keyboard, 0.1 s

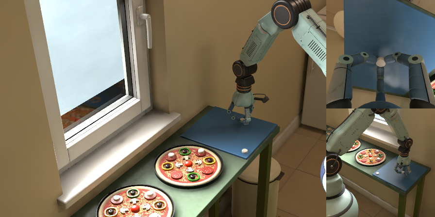R 283 1055 1700, 0 100 1, -74 0 -68, 19, tips 0 -18 132, 16 9 132, -15 8 133. Base. Camera 1097, -3 50 87, 100 5 0

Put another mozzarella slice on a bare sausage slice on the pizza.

> a13 r3 s21 x15
